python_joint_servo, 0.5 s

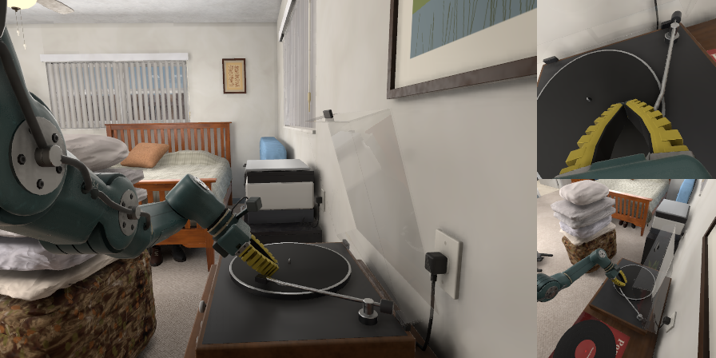R joints 3 19 28 32 -46 -81 -85, 475 -232 106, 0 -71 -71, -100 0 0, 0. Torso joints 405. Camera -190 -201 415, 98 -4 -17, -4 -100 -2
arm.servo_j([0.055, 0.335, 0.496, 0.560, -0.796, -1.406, -1.482])
arm.gripper.move(0.000)
torso.move(0.405)

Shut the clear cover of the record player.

arm.servo_j([-0.009, -0.042, 0.690, 0.858, -0.786, -1.532, -1.519])
